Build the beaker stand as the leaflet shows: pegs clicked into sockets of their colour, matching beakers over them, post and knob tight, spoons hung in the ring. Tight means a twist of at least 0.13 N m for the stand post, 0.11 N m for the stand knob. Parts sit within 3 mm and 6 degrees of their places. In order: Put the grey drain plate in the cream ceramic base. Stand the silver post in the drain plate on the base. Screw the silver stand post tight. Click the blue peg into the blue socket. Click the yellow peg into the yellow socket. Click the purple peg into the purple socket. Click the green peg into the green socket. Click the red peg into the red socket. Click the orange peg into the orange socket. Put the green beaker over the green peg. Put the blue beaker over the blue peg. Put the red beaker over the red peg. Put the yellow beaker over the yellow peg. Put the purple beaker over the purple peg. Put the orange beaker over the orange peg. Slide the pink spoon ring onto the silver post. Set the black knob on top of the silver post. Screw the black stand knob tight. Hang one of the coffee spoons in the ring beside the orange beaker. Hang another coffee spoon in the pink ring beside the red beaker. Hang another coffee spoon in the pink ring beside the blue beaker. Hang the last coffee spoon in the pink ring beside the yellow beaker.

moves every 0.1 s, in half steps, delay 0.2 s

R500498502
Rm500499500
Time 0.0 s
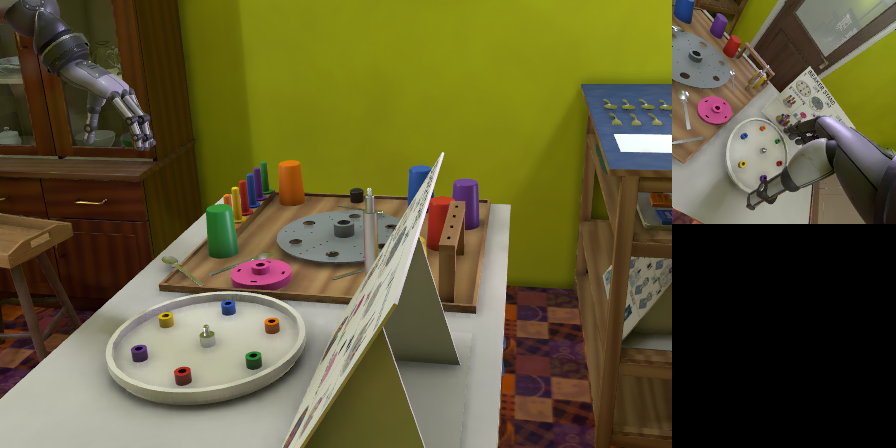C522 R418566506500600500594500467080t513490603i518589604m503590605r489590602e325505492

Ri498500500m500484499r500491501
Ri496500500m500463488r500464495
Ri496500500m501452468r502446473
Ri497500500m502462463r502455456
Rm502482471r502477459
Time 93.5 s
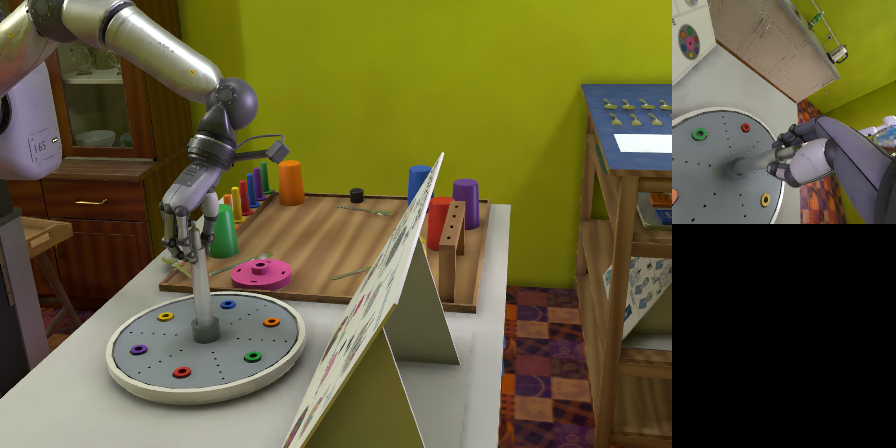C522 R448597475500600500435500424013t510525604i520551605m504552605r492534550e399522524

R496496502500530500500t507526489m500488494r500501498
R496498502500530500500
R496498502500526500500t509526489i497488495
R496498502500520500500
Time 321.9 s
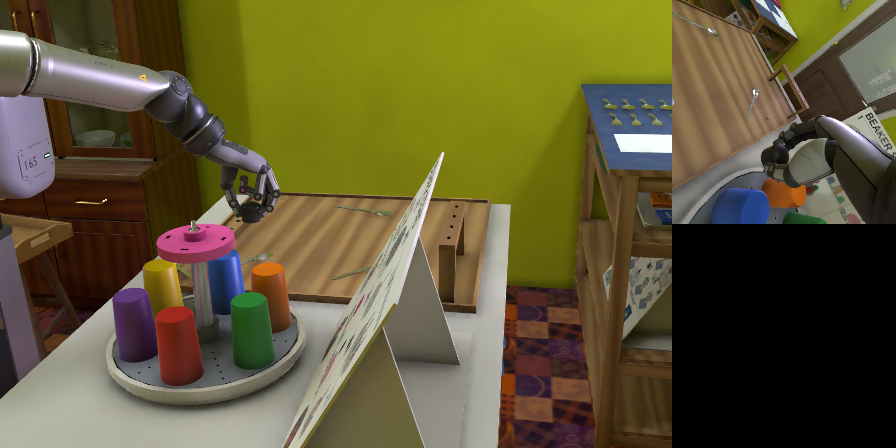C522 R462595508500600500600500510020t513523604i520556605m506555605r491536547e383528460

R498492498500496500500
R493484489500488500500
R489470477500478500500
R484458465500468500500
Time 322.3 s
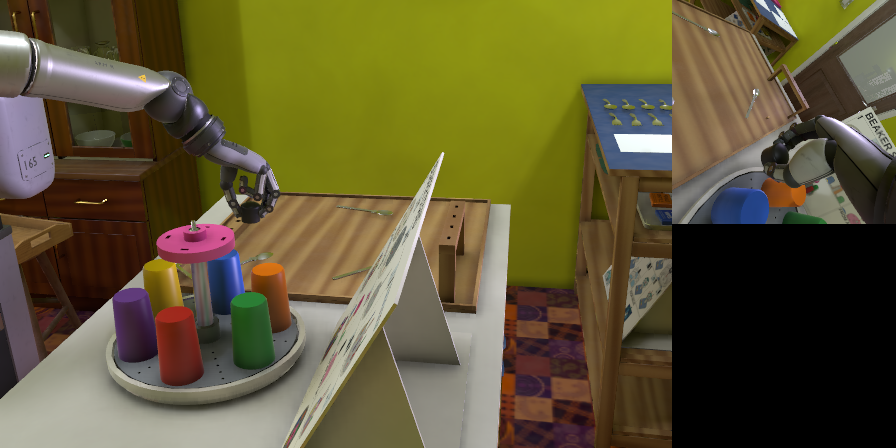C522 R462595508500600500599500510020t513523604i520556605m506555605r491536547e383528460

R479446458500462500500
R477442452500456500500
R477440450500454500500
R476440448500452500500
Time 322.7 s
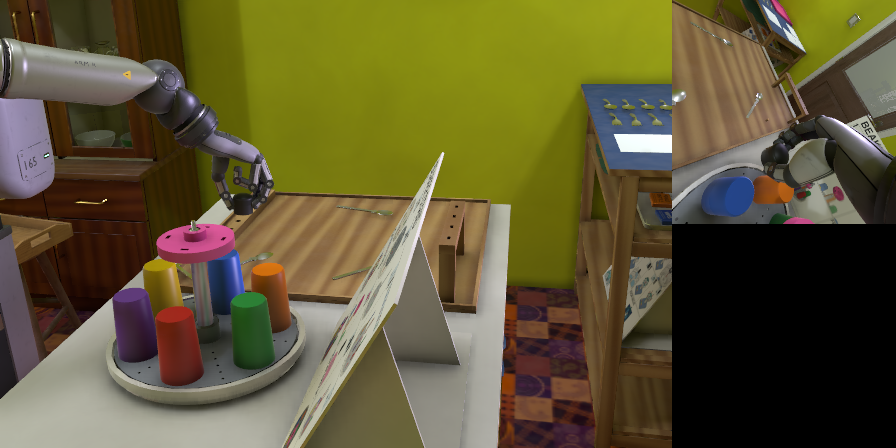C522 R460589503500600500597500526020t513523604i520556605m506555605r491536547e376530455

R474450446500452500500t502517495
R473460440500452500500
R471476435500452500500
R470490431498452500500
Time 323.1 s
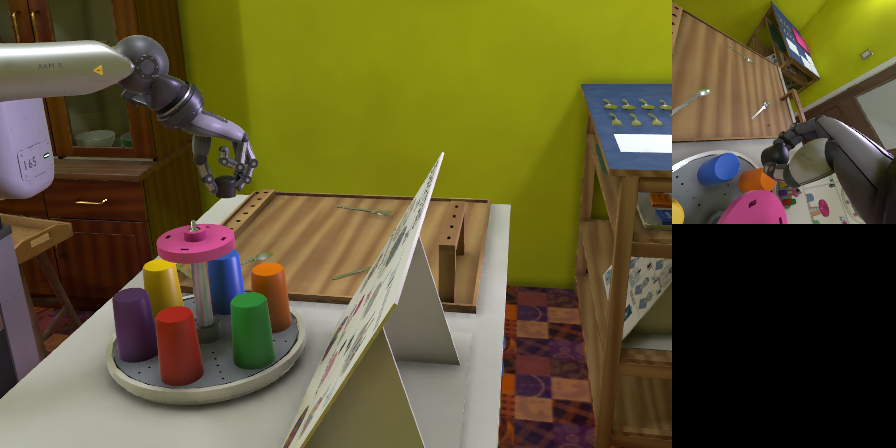C522 R456579494500600501587500550020t513523604i520556605m506555605r491536547e369535450

R471504435498454500500
R473514440500458500500
R479518454500466500500
R484516467500476500500
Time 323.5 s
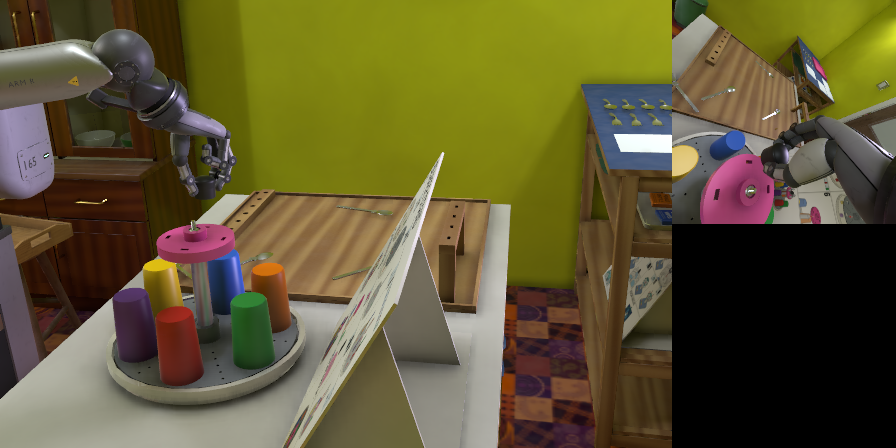C522 R451577483500600500570500571020t514523604i520556605m506555605r491536547e365540447

R490510485
R495504494498494500500
hold
hold
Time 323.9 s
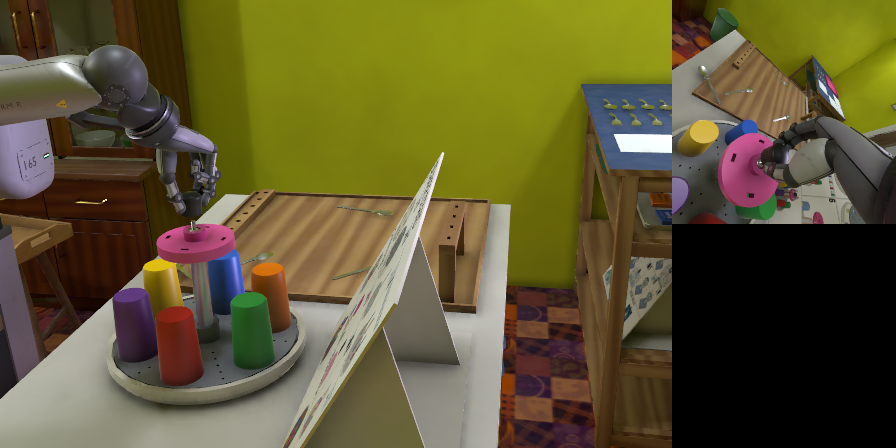C522 R448579476500600501558499582020t514523604i520556605m506555605r491536547e364543446

hold
R500500502502500498500
R500502500507500493500
R500506498509500491500
R500510498
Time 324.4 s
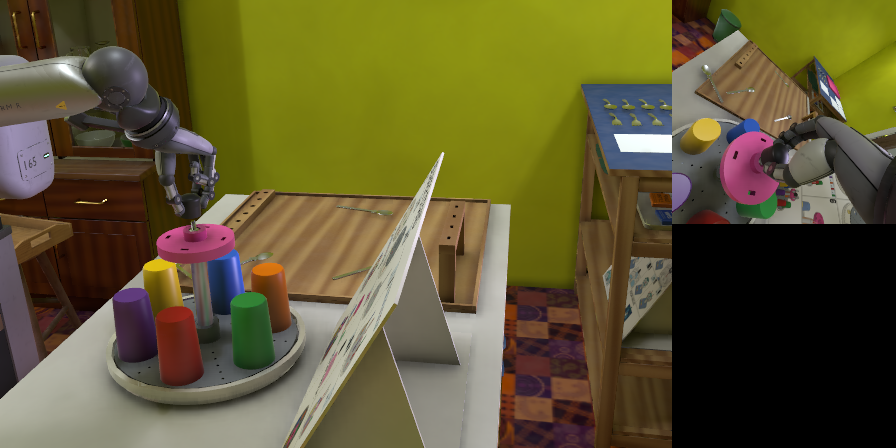C522 R447580476500600500557500582020t514523604i520556605m506555605r491536547e364543445

R500512500
R500512504
R500512504
R498512502
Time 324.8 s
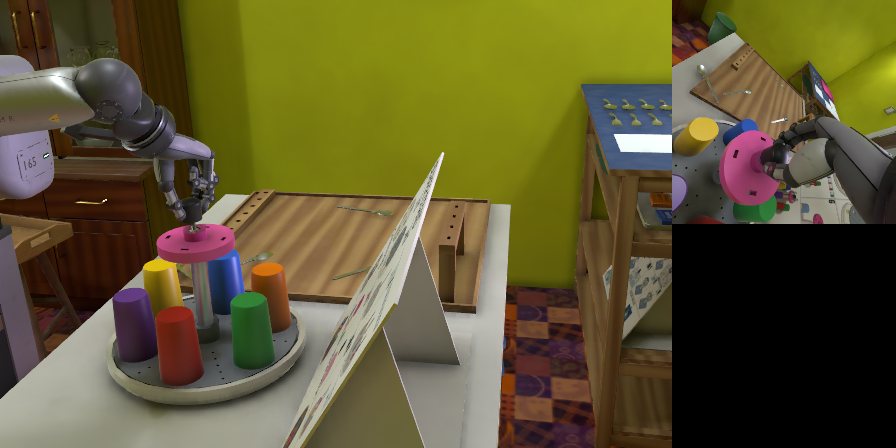C522 R448581475504600504557494582020t514523604i520556605m506555605r491536547e362545445

R498510500
hold
hold
hold
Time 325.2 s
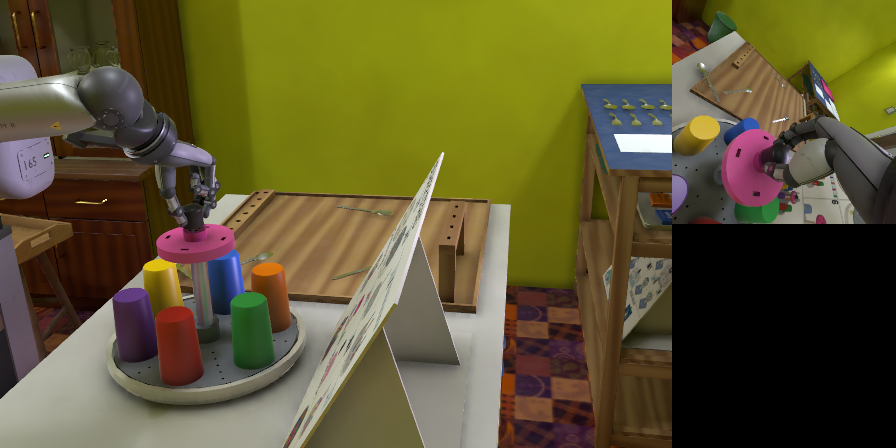C522 R448583475504600504557494582020t513523604i520556605m506556605r491536547e362545444

R498500502498502502500t501514496i499492498m499493498
R498500502493508507500t501513497
R498500502491520509500t501512497i499493498e498498500
R498500502493538507500t501511497m500494498
R498502502496562502500t502510497
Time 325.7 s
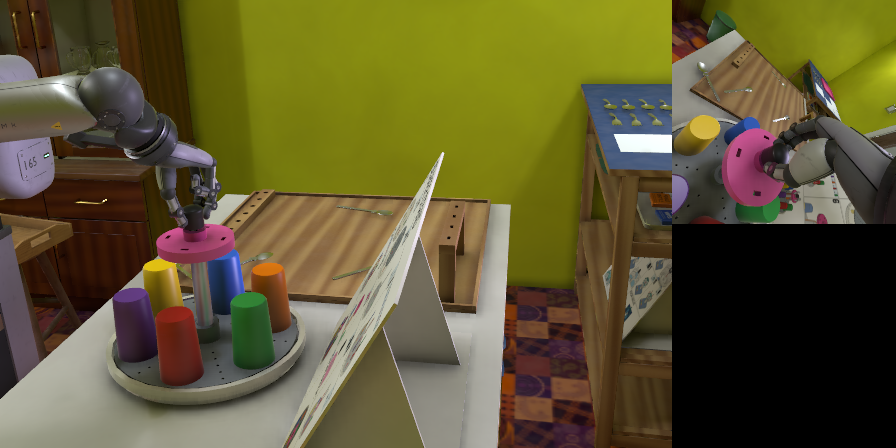C522 R448584475503600503558496581020t513523604i520556605m505556605r491536547e362545445

R496500500498592500500
R496500502500614500500t502510498
R498500502500626500500t501509498e476490499
R498500504500632498500
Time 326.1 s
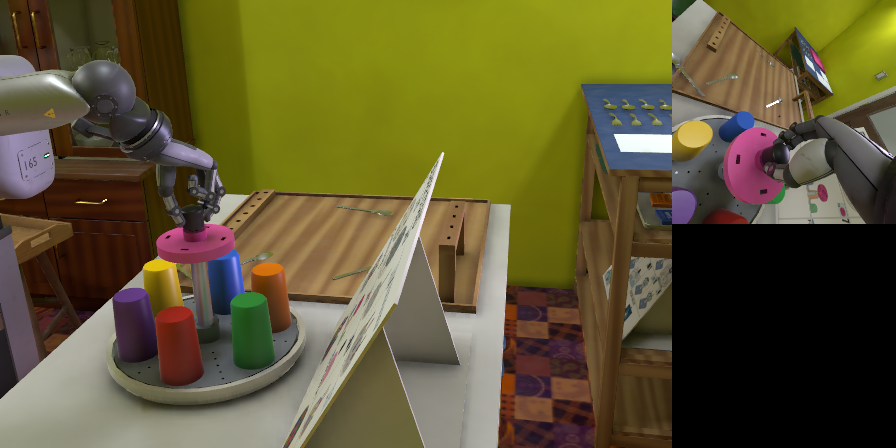C522 R448584475500600499580500560020t513523604i521556605m505556605r491536547e358545444

R498500502500634498500i498493498
R498500502500638498500
R500500502500638498500
R500500502500640496500e586434551
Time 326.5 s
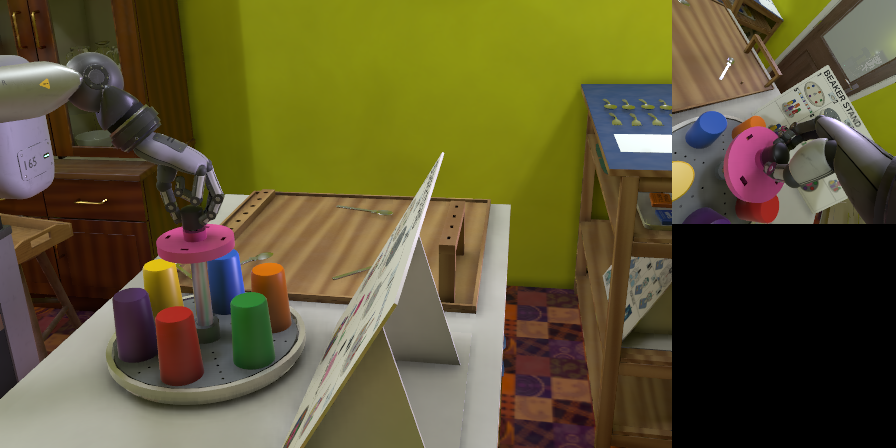C522 R448584475499600500600501491020t513523604i521556605m505556605r491536547e357541445

R500500502498640498500
R500500502498640498500
R500500502498638500500e598466572
R498500502498620500500i499494499m500496499
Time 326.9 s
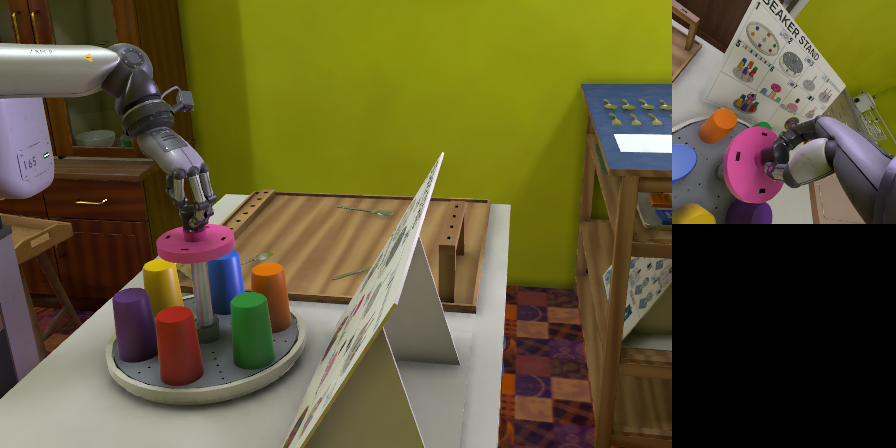C522 R448584475500600501563501422021t514522605i520556605m505555605r491536547e369530452

R498500504498580500500
hold
hold
hold
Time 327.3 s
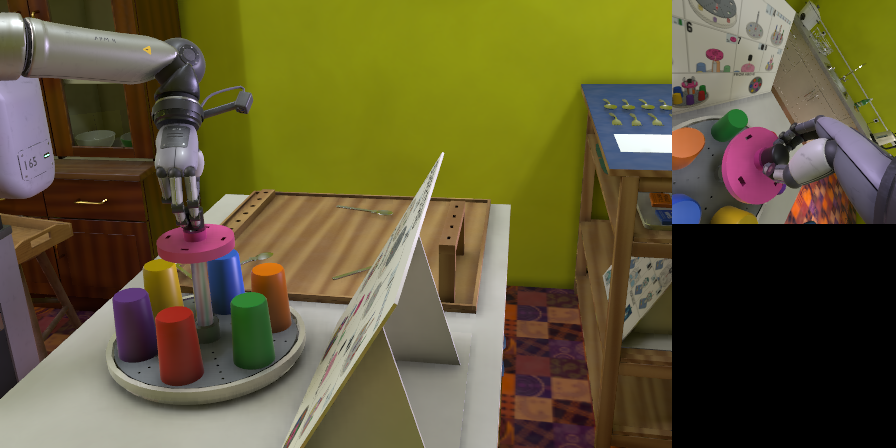C522 R448584475500600500498500400021t513521605i520555605m505555605r491536547e383526462

hold
R500498502500498500500t500509498i499496499m500497499
R500496502500496498500t500504500i500498500m500499500
R500494502500486498500t500499500i500501500m500501500
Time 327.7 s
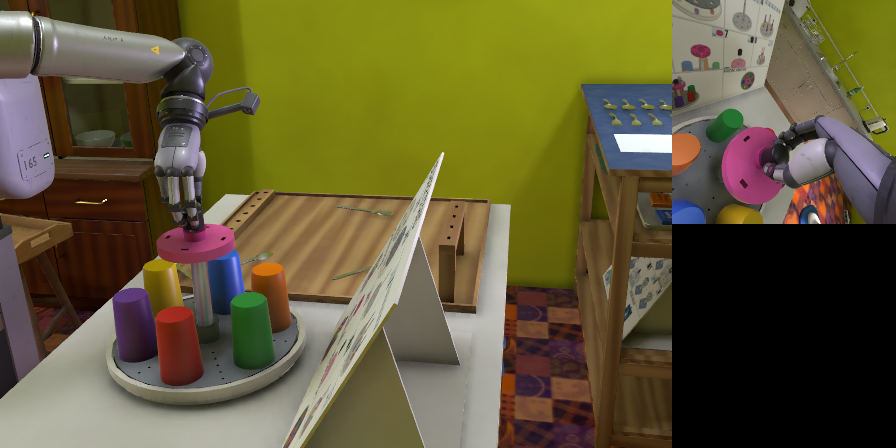C522 R448584475500600500492500400021t513522605i520555605m505555605r491536547e385525463

R498496502500474500500t500498500i500502500m500502500
R498496500500440500500t500497500i500503500m500503500
R498498502500408500500t500496500i500504500m500504500
R498498502500384500500t500495500i500505500m500506500r500499503
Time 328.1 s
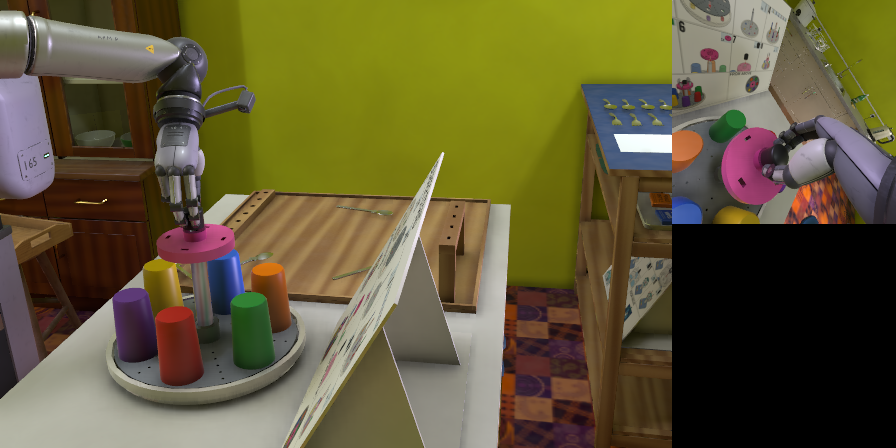C522 R448584475500600500502500400025t513519605i520557605m504556605r491536547e383525462

R498498502500374500500t500497500r500499504
R498498502500372500500m501503500r500500505e409556435
R500498504498370500500r500499505
R500498504498370498500t500501500r500499504
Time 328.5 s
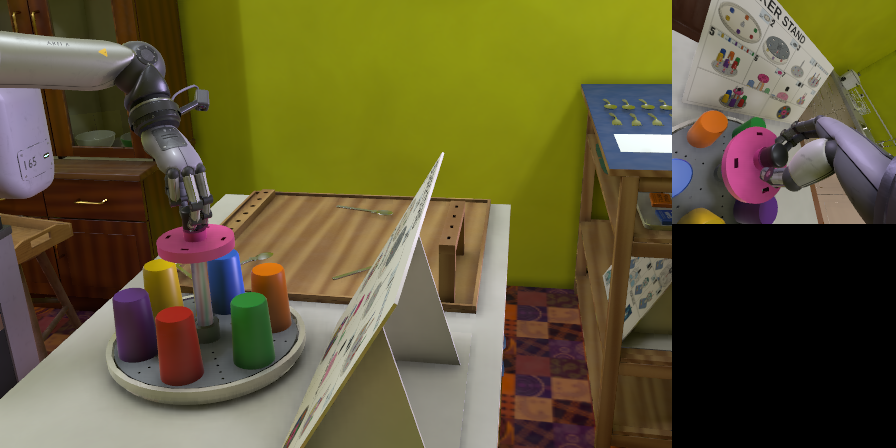C522 R448584475500600501562501422034t513515605i520562605m505562605r491535549e371528454

R500496502498370498500r500499503
R500498502500370498500r500499502
R500498500500370498500
R502498500500370498500e503532492
